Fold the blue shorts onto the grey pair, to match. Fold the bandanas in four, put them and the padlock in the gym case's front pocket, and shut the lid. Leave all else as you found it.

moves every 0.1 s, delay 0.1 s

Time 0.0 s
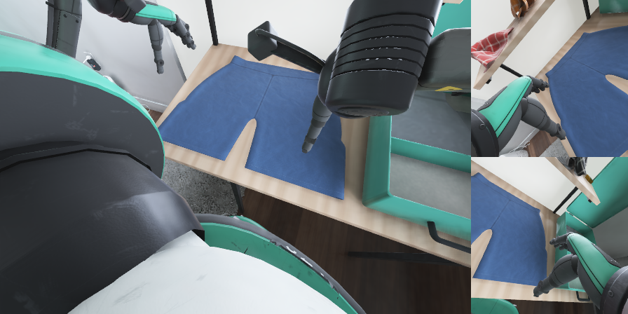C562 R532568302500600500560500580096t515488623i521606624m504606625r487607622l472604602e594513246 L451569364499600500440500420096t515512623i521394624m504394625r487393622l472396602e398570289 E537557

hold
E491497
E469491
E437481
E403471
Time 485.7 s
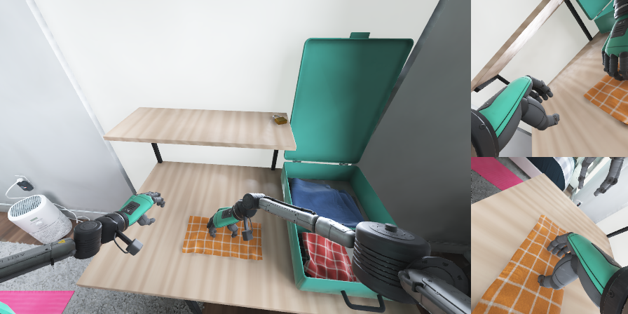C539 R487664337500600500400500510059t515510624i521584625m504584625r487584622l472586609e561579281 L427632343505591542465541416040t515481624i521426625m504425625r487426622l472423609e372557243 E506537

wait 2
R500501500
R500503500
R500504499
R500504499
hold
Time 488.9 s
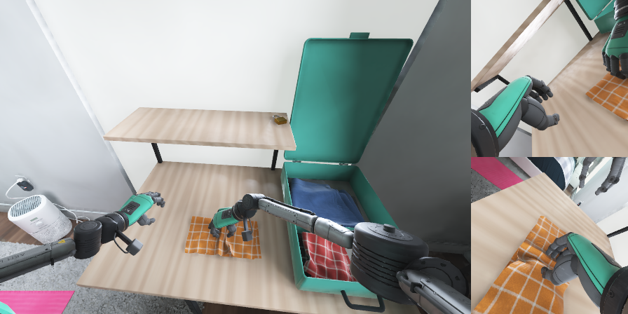C539 R487664337500600500400500510026t515530623i521570625m504572624r487568622l473570609e560580281 L427632343505591542465541416040t515481624i521426625m504425625r487426622l472423609e372557243 E506537

Rt502519494i500489498m501493499r500499500l500498500
R501502500t502517494i500490498m501493499r500498500
R501502500i500492498m500494499r500497500l500496500
Rt500506498i500493499m500496500r500496500l500496500
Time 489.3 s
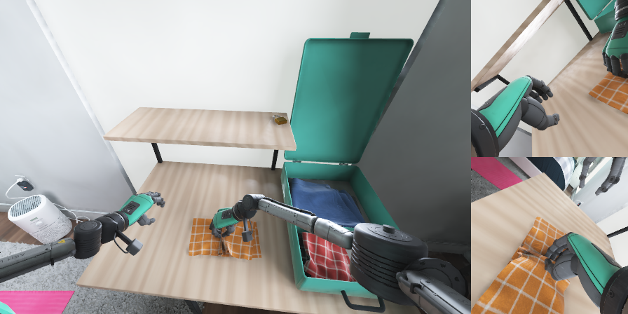C539 R487665337499600500400499510001t517547618i521561623m505564623r487566622l473568609e560580281 L427632343505591542465541416040t515481624i521426625m504425625r487426622l472423609e372557243 E506537

R501503499t500502500i500495499m500498500r500496500l500496500
Rt499498502i500497500m500500501r500496500l500497500
Rt499495503i500499501l500497500
Rt499497502r500498500
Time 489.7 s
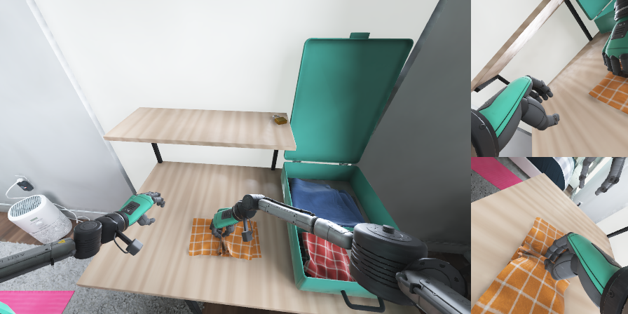C539 R487665337499600500400499510002t516544621i521560624m504562624r487561622l473563609e560580281 L427632343505591542465541416040t515481624i521426625m504425625r487426622l472423609e372557243 E506537

Ri500499500m500500501r500498500l500498500
Rt500507498i500495499m500497500r500498500l500498500
Rt501510496i500494498m500496499
Rt502516493i499490497m500495499r500498499
Rt502518491i499489496m500495498l500499500
Ri499488496
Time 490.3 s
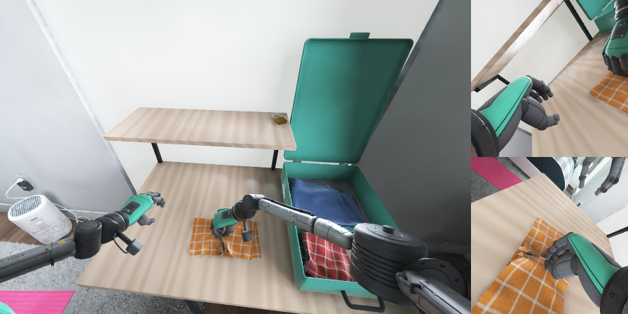C539 R487665337499600500400499510000t516545621i521559624m504559624r487558621l473560609e560580281 L427632343505591542465541416040t515481624i521426625m504425625r487426622l472423609e372557243 E506537

Rt502518491m500495498r500499500l500498500
hold
Rr500499500
Ri500487496r500499500
Rt503518491
R502503500
Rt503519491m500495499r500499500l500499500
hold
Ri499487496r500499500
Rt503520490i499486495m501495498r500499500l500499500
Rr500499500
hold
Rt502517492i499487496
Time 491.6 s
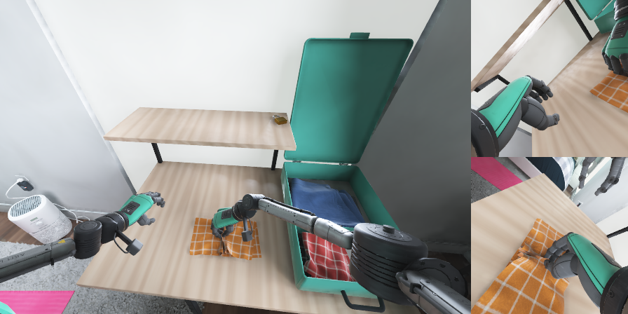C539 R487664337499600500400499510000t516545621i521558624m504557624r487555621l472557609e560580281 L427632343505591542465541416040t515481624i521426625m504425625r487426622l472423609e372557243 E506537

Rt501506497i499493498m500499500r500503500l500503500
Rt499493502i500500501m500503501r500505500l500505500
Rt499488503i500502501m500504502r500506500l500506500
R502504500t499488503i500503501
Rt500489502i500504501
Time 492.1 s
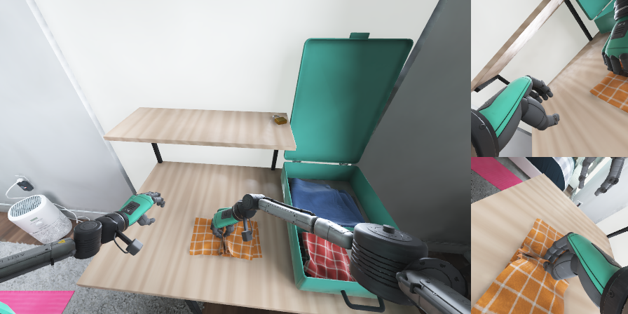C539 R487664337499600500400499510005t515539623i521558625m504559625r487560621l472562609e560580281 L427632343505591542465541416040t515481624i521426625m504425625r487426622l472423609e372557243 E506537

Rt500487502i500506501m499505501r500503500l500503500
R502504500t500487502i500506501m499506501
Rt500488501i501506500
R502503499t500490501
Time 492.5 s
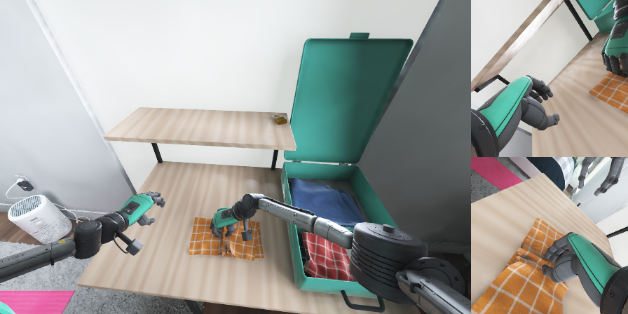C539 R487664338499600500400499510017t515532624i521563626m504563626r487563621l472565609e560580281 L427632343505591542465541416040t515481624i521426625m504425625r487426622l472423609e372557243 E506537

Rt500489501i500506500m500505500r500502500l500502500
Rt500491501i500503500
Rt500489501m500507500r500504500l500504500
hold
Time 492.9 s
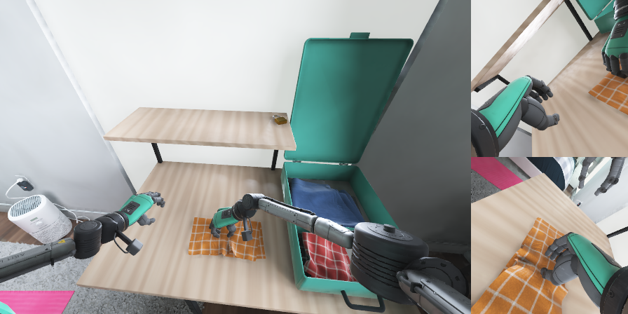C539 R487664337500600500400500510028t515525624i521568625m504568625r487565621l472567609e560580281 L427632343505591542465541416040t515481624i521426625m504425625r487426622l472423609e372557243 E506537

Rt500490501i500502500r500505500l500505500
R502504500m501500500r500503500l500503500
Rt501491500i500504500m501501500r500504500l500504500
Rm500501500l500503500
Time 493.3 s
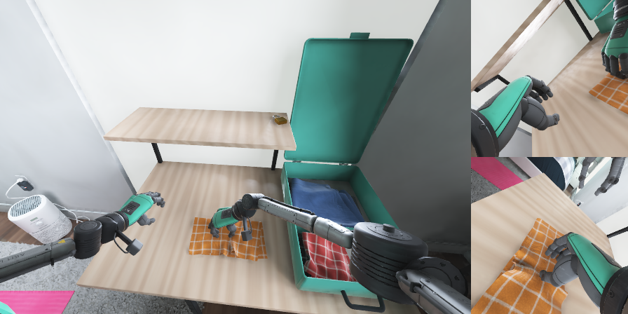C539 R487664338500600500400500510036t515520624i521570625m504571625r487570621l472572609e560580281 L427632343505591542465541416040t515481624i521426625m504425625r487426622l472423609e372557243 E506537

R502503499t500490500i500504500m500503500r500504500l500505500
Rm500504500l500503500
R502503499t500491500i500506500m500506500r500505500l500504500
Ri500504500m500506500
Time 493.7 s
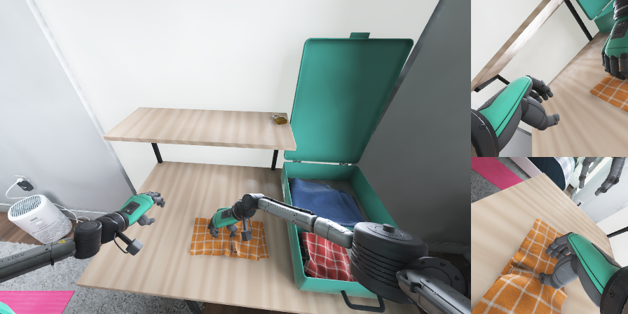C539 R487664337500600500400500510045t515514624i521574625m504574625r487575621l472577609e560580281 L427632343505591542465541416040t515481624i521426625m504425625r487426622l472423609e372557243 E506537

Rt500492500i500505500m500508500r500505500l500505500
Rl500503500
R502504500t501492500i500504500m500507500r500504500l500504500
Rt501494500m500506500l500503500
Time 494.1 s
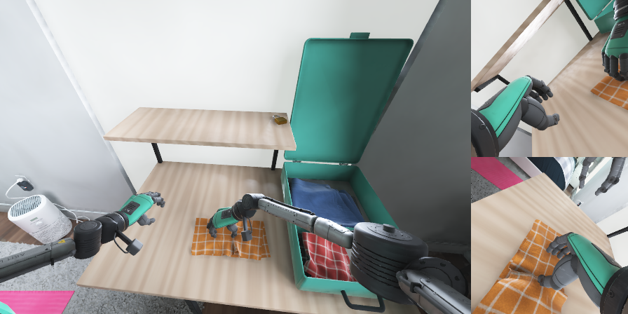C539 R487664337500600500400500510055t515510624i521579625m504582625r487580621l472582609e560580281 L427632343505591542465541416040t515481624i521426625m504425625r487426622l472423609e372557243 E506537

R502503499t500492500i499506500m500507500r500504500l500504500
Ri500504500l500503500
Rt500491500i500505500m499506500r500505500l501503500
Rl500503500
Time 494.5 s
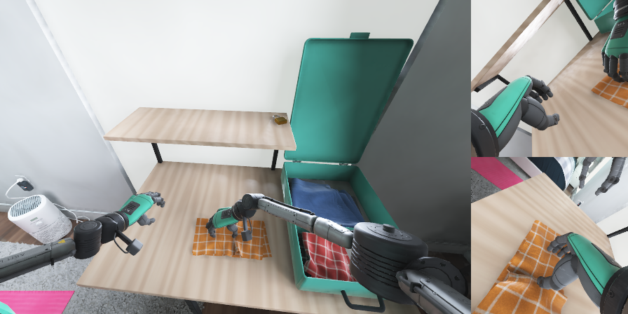C539 R487664337500600500400500510065t515506624i521584625m504588625r487584621l472586609e560580281 L427632343505591542465541416040t515481624i521426625m504425625r487426622l472423609e372557243 E506537

R502504499t500494500i500502500m500503500
Rt500499500i500499500m500502500r500499500l500499500
R502503499t500509500i500495500m501498500r500495500l500495500
Rt501518500i500491500m500495500
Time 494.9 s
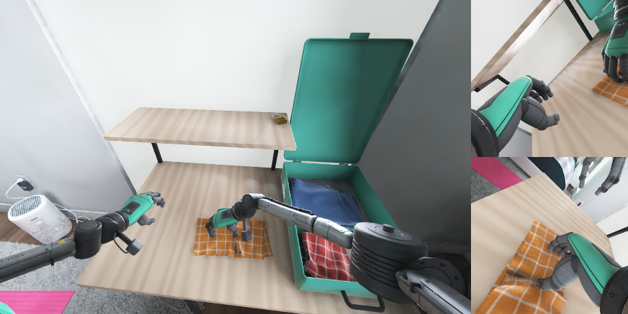C539 R487664337500600500400500510070t515503624i521586625m504591625r487586621l473587610e560580281 L427632343505591542465541416040t515481624i521426625m504425625r487426622l472423609e372557243 E506537

Rt501524499i500489500m500493500
Rt501519499m500494500r500497500l500497500
Rt501511499i500494499m500494500r500493500l500494500
Ri500495499m500493500r500491500l500491500
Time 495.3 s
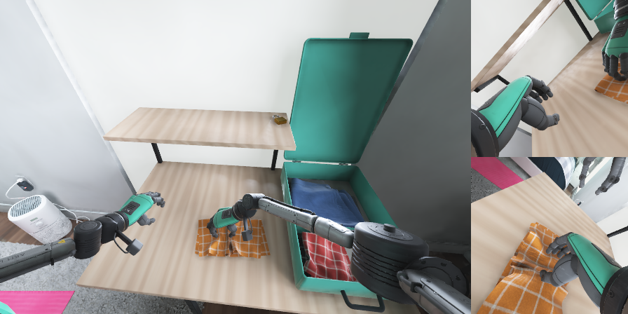C539 R487664337500600500400500510042t515522624i521575625m504583625r487581621l472582609e560580281 L427632343505591542465541416040t515481624i521426625m504425625r487426622l472423609e372557243 E506537

Rt501500500r500492500l500492500
Rt500499500i500498500m500496500r500494500l500494500
hold
Rt500498501i500500501r500497500l500498500
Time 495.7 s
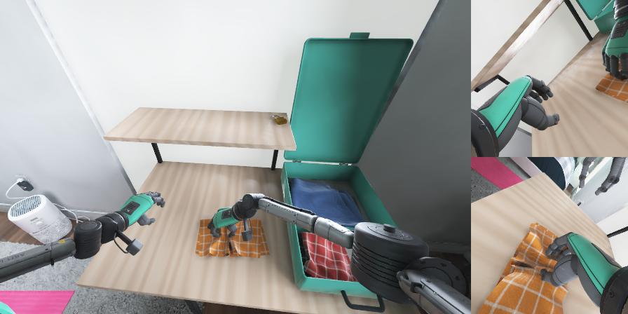C539 R487664337500600500400500510037t515522623i521571625m504577625r487571621l472573609e560580281 L427632343505591542465541416040t515481624i521426625m504425625r487426622l472423609e372557243 E506537

hold
Rt500498501r500499500
Rt500494500i500505500m500503500r500505501l500504501
R501501500t500495500m500501500r500507500l500506500
R501498499t500489500i500512500m500506500r501511500l500513500
R501494500499499500500t500494501i500505500m500501501r500506500l500506499
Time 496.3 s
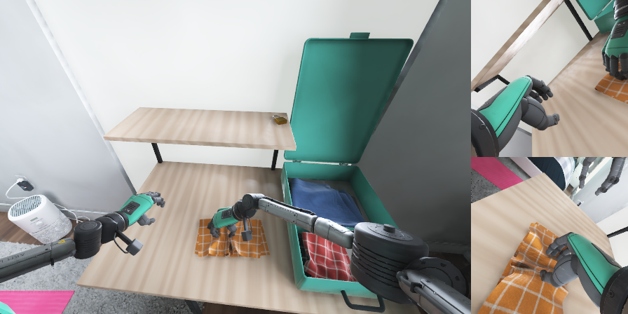C539 R487664337500600500400500510042t515520624i521574625m504578625r487573622l472575610e560580281 L427632343505591542465541416040t515481624i521426625m504425625r487426622l472423609e372557243 E506537

R500489500t500494500i500505500m500503500r500506500l500506499
R501486500t500501500i500499500m500499500r500501500l500499499
R503485499t500501500m500499500
R505486499t500504500i500496500m500496500r500497500l500497500
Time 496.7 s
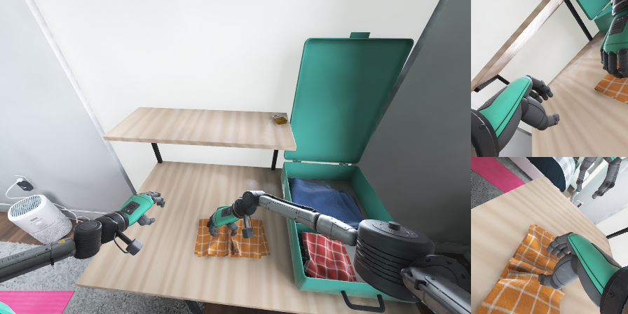C539 R487660337500600500400500509054t515512624i521581625m504581625r487581622l472583609e562578282 L427632343505591542465541416040t515481624i521426625m504425625r487426622l472423609e372557243 E506537

R509488498t500505500i500498500m500499500
R513490498t500501500r500499500l500498500
R515491498t500501500i500499500m500499500r500497500l500497500
R516492497t501508499i500495499m500497499r500495500l500495500
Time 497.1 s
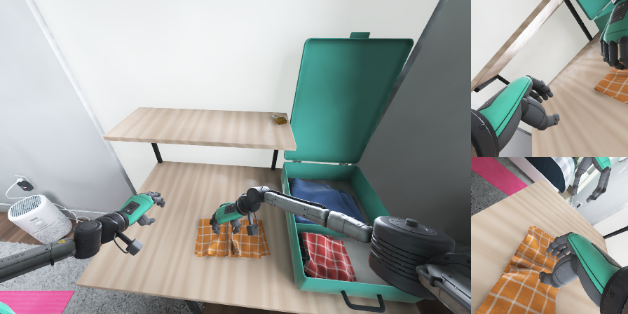C539 R491655336500600500400500509047t515517624i521578625m504579625r487579622l472580609e568576282 L427632343505591542465541416040t515481624i521426625m504425625r487426622l472423609e372557243 E506537

R517493496t500503500i500497500m500497500r500497500
R518494497t500504500i500495500m500496500r500496500l500496500
R518494497m500496501
R518493497t500503500i500495500m500496500r500495500l500497500e517494497
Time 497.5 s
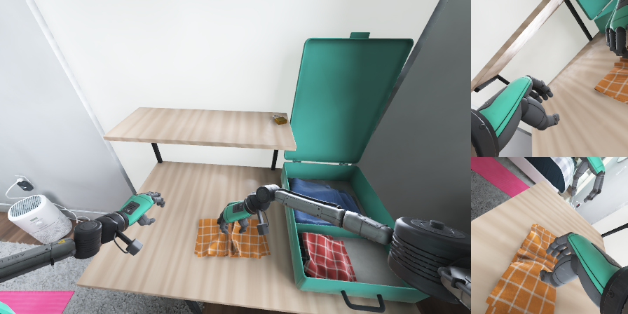C539 R498652335500600500400500509039t515521624i521574625m504576625r487574622l472575609e576575280 L427632343505591542465541416040t515481624i521426625m504425625r487426622l472423609e372557243 E506537

R518493497t500503500m500495500e517493496
R518493497t500507499i500496499m500498499r500496500l500496500e516494495
R517493497t500499500i500500501m500499500r500499500l501499500e515495494
R517494497t500503500i500497500m500496500r500497500l501496500e515496494
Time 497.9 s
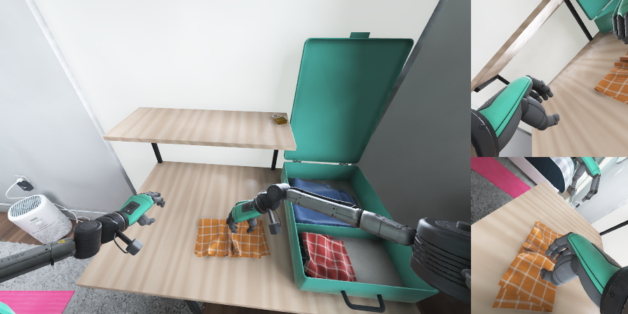C539 R505649334500600500400500509030t515525624i521569625m504570625r487569622l472572609e583573278 L427632343505591542465541416040t515481624i521426625m504425625r487426622l472423609e372557243 E506537

R517494497t500502501e514496494
R516494497i500496500m500496501r500497500l500496500e513496494
R512494498t500501500i500499500m500499500e510496495
R509497498t500509498i500495499m500497499l500499500e507498497
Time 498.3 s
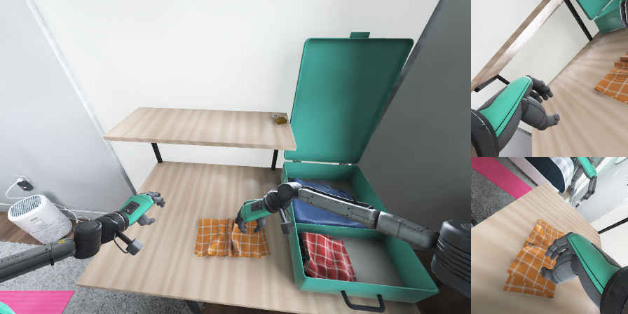C539 R512647332500600500400500509024t515527624i521566625m504567625r487566622l473568609e589571276 L427632343505591542465541416040t515481624i521426625m504425625r487426622l472423609e372557243 E506537

R505498499t500501500i500499500m500499500e504498498
R503499499t500505499i500497500m500498500
Rt500497501i500502501m500500501
Ri500501500
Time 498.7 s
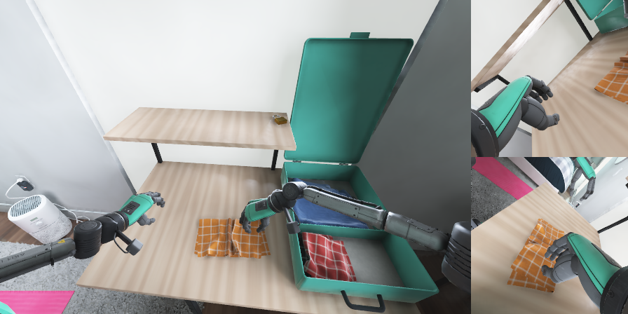C539 R515646332500600500400500509018t515531624i521563625m504565625r488565622l473567609e591570275 L427632343505591542465541416040t515481624i521426625m504425625r487426622l472423609e372557243 E506537

hold
hold
L501500500
R499500500500500501500t500498500i500501500m500501499r500501500l500501500 L503501500
R499501500 L507503500499501501500
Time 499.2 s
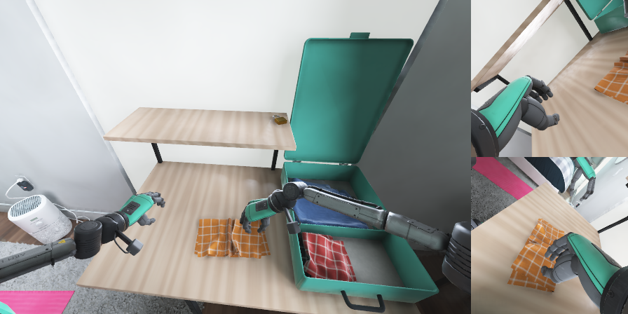C539 R515646332500600500400500509020t515529624i521564625m504565626r488565622l473567609e591570275 L427633343505591542465541416040t515481624i521426625m504425625r487426622l472423609e372557243 E506537

R498502500t500498500i500502500m500502500r500502500l500502500 L511504500498501501500
R498502500500500501500t500498500i500502500m500502500l500502500 L515506499497501501500
R497503500t500498500i500503500m500503500r500502500l500503500 L519508499497502501500
R496503500500500501500t500497500i500503500m500503500r500503500l500503500 L522508499496502501500
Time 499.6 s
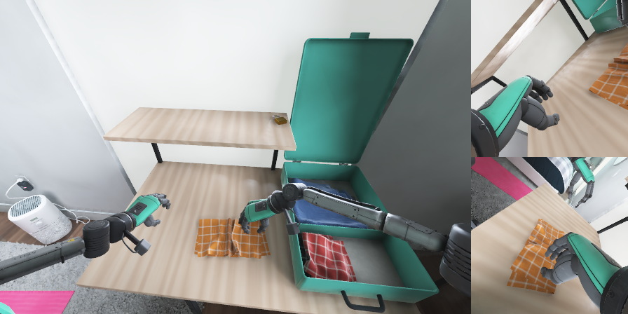C539 R514647332498600500400499509025t515527624i521566625m504567625r487567622l473569609e591571274 L432635342504592539464538415040t515481624i521426625m504425625r487426622l472423609e373559245 E506537

R496503499500500501500 L523509499496502501500
R497504499500500501500t500497500i500503500m500503500r500503500l500503500 L523509499496502501500
R497504500500500502500 L523509499496502501500
R496504500t500496500i500504500m500504500r500504500l500504500 L523509499496502501500
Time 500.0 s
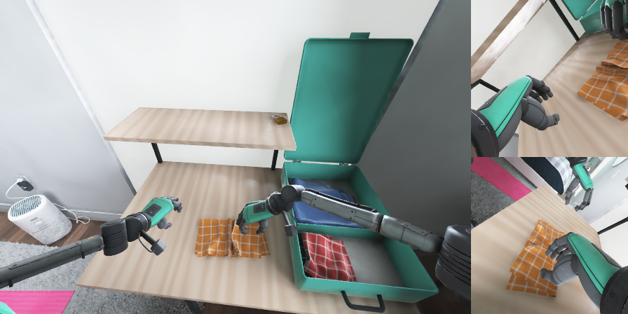C539 R513648332497600500400497509032t515524624i521570625m504570625r487571622l473573609e589572274 L441639342504594533461532414040t515481624i521426625m504425625r487426622l472423609e376565248 E506537

R496503500501501501500t500498500i500502500m500502500r500502500l500502500 L523509498496502501500
R496503499501500501500t500496500i500504500m500504500r500504500l500504500 L523509498496501501500
R497504499i500502500m500502500r500502500l500502500 L523509499496501501500
R496504499500500502500t500495500i500504500m500504500r500504500l500504500 L523509499496502501500
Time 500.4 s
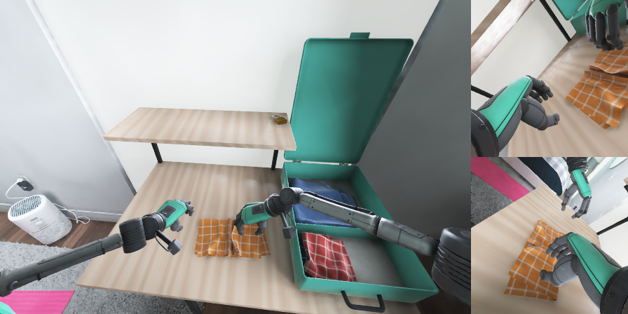C539 R511650332495600500401495509039t515520624i521574625m504574625r487575622l473576609e588573274 L451644341503596527458526413040t515481624i521426625m504425625r487426622l472423609e380571252 E506537

R497504500t500498500i500502500m500502500r500502500l500502500 L522510499497502501500
R497505500t500496500i500504500m500504500r500504500l500504500 L521511499497501501500
R497507500500500501500t500498500i500502500m500502500r500502500l500502500 L520512499497501501500
R498510499t500495500i500504500m500504500r500504500l500504500 L516515498
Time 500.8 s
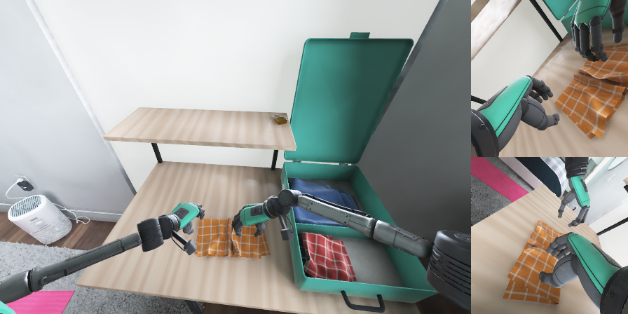C539 R509652332493600500401493509047t515516624i521578625m504578625r487578622l473580609e587575274 L460648340502597522456521413040t515481624i521426625m504425625r487426622l472423609e385578256 E506537

R499513500t500498500i500502500m500502500r500502500l500502500 L514518499499501500500
R499515500t500496500i500504500m500504500r500504500l500503500 L511520498
R500516500i500502500m500502500r500502500 L510519499
R500514500t500496500i500504500m500503500r500503500l500503500 L507517499e509509501
